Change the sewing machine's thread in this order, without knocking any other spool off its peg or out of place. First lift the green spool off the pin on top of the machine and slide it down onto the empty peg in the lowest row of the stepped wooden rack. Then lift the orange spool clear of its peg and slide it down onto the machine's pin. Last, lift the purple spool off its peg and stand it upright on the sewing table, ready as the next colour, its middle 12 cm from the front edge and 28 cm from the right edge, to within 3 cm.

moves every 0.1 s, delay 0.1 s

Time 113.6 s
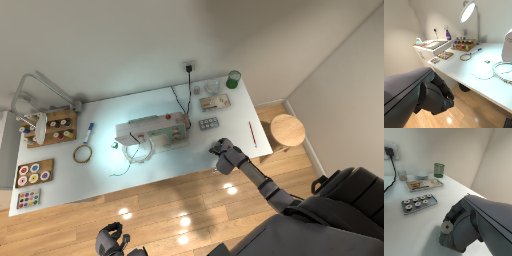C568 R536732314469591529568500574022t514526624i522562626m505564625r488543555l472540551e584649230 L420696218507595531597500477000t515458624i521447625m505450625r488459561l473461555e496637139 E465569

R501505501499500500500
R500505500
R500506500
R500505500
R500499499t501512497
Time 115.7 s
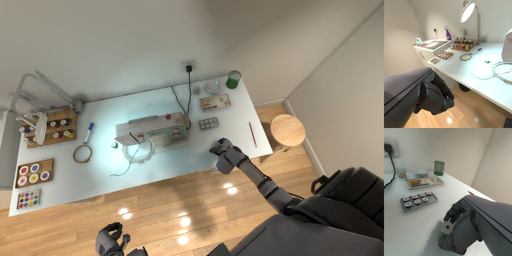C568 R537735314468591527568501574034t515521624i523571626m505570625r488542560l473538556e583649230 L420696218507595531597500477000t515458624i521447625m505450625r488459561l473461555e496637139 E465569

Rt500501500r500499505
Rr500499504l500500502
hold
R500497500r500499501
R500492500
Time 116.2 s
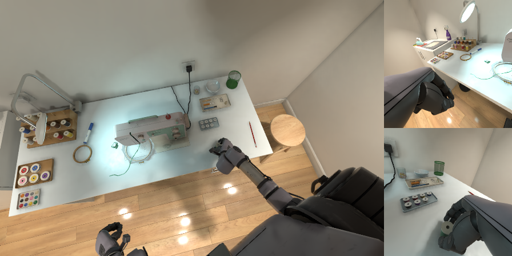C568 R537734314468591527568501574033t515522624i523571626m505570625r489540566l473538559e583649230 L420696218507595531597500477000t515458624i521447625m505450625r488459561l473461555e496637139 E465569

R500485500
R500479500
R501477499
R504481496
R508484490
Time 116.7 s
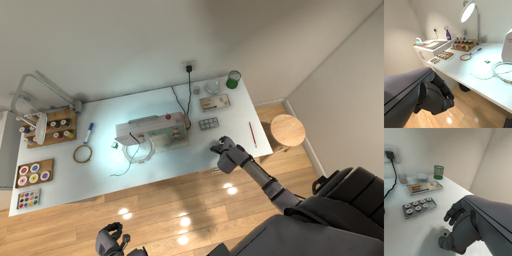C568 R537724314469591527568501574033t515522624i523571626m505570625r489540566l473538559e589647228 L420696218507595531597500477000t515458624i521447625m505450625r488459561l473461555e496637139 E465569

R513485484
R517482480
R520479477
R519480477
R515484481
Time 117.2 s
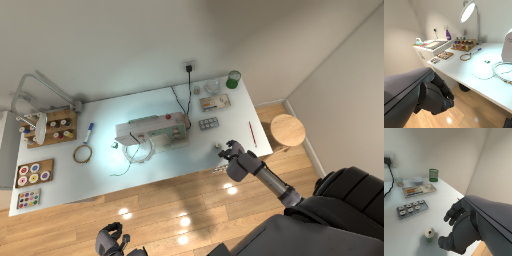C568 R547713302469591527568501574033t515522624i523571626m505570625r489540566l473538559e601639219 L420696218508595531597500477000t515458624i521447625m505450625r488459561l473461555e496637139 E465569

R511489487
R505495495
hold
hold
hold
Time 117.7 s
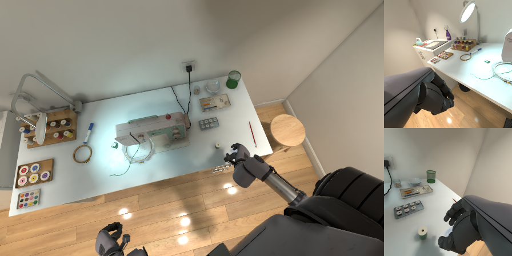C568 R549711299469591527568501574033t515522624i523571626m505570625r489540566l473538559e605636217 L420696218507595531597500477000t515458624i521447625m505450625r488459561l473461555e496637139 E465569

E506500
E526498
E558494
E592491
E621488
E636486
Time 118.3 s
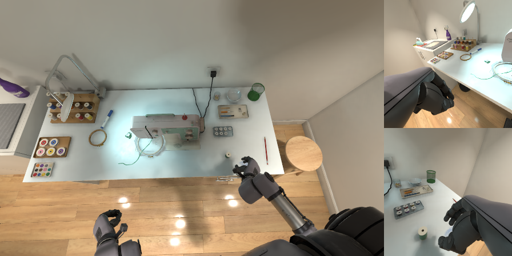C566 R570711273482591538591501541033t515522624i523571626m505570625r489540566l473538559e588636175 L419696249519595525580500440000t515458624i521447625m505450625r488459561l473461555e458637147 E488566

E637486
E624487
E598490
E562494
hold
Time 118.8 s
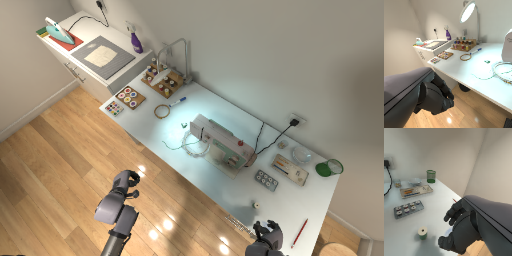C563 R578712229504591542599501488033t515522624i523571626m505570625r489540566l473538559e544637136 L437697287529595512538500407000t515458624i521447625m505450625r488459561l473461555e417638179 E520563

hold
hold
hold
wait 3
B500496495
B500488486
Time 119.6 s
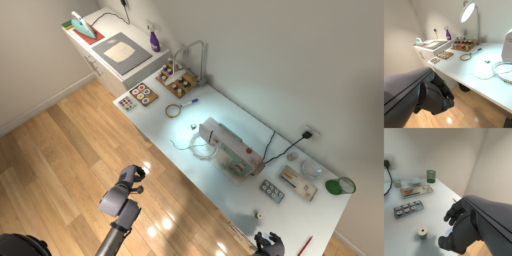C562 R578712226506591541599501483033t515522624i523571626m505570625r489540566l473538559e540637134 L439697289530595510534500406000t515458624i521447625m505450625r488459561l473461555e415638182 E522563

B501477474
B501467463
B500457451
B499449442
B499444435
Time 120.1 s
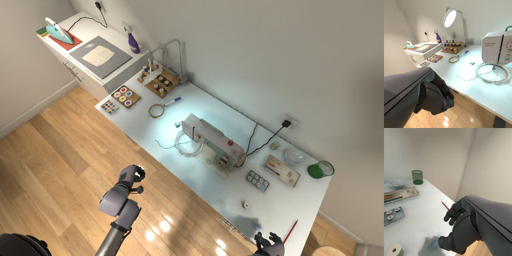C562 R578712226506591541599501483033t515522624i523571626m505570625r489540566l473538559e540637134 L439697289530595510534500406000t515458624i521447625m505450625r488459561l473461555e415638182 E522563

B499439430
R500500499 B499435426
B498434423
B498434423
B498435425
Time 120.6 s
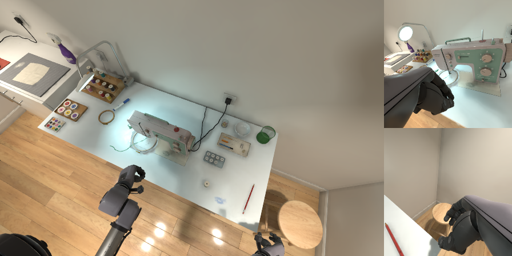C562 R578712226506591541599501484033t515522624i523571626m505570625r489540566l473538559e540637134 L439697289529595510534500406000t515458624i521447625m505450625r488459561l473461555e415638182 E522563

B499438428
B499444435
B499449441
B500456450
B500465460
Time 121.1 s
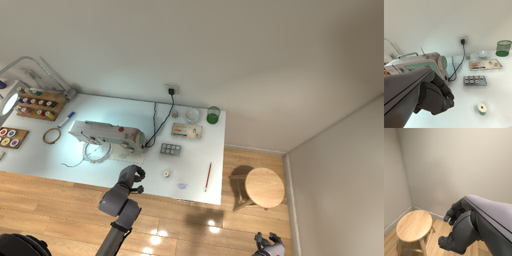C562 R578712225506591541599501484033t515522624i523571626m505570625r489540566l473538559e541637132 L439697289529595510534500406000t515458624i521447625m505450625r488459561l473461555e417638183 E522563

B500476472
B501486483
hold
hold
hold
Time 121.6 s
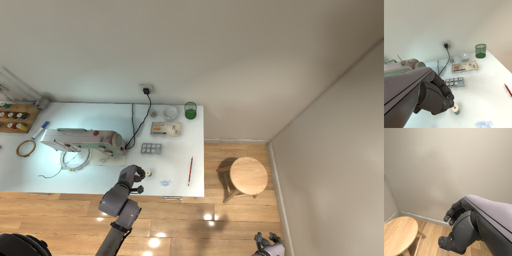C562 R578712226506591542599501484033t515522624i523571626m505570625r489540566l473538559e540637134 L439697289530595510534500406000t515458624i521447625m505450625r488459561l473461555e415638182 E522563

hold
hold
hold
L495511503
L491524506t500500499i500499500m500498500r500500501l500500501
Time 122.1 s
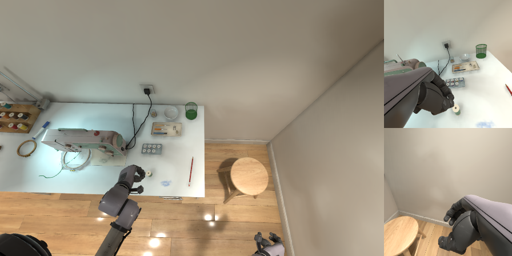C562 R578712226506591541599501483033t515522624i523571626m505570625r489540566l473538559e540637134 L439698289530595511534500406000t515458624i521447625m505450625r488459561l473461555e413638183 E522563

L487532508t500511501i501489501m500487501r500501503l500501503
L486536509t500521501i502478502m500482501r500501505l500501504
L485537509501500499500t500521500i501485500m500479500l500501504
L486536510i501489499l500500502
L488530507r500500501
